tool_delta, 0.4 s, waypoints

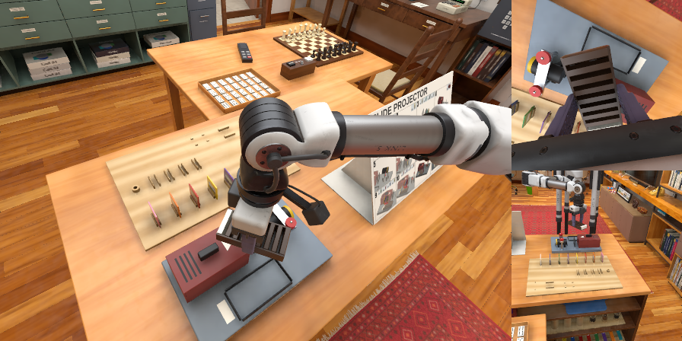R 34 410 221, 1 100 0, -30 0 -95, 57. Base. Camera 578, 7 75 66, 100 -9 0

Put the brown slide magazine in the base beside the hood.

R526529524499500456490 B500500500
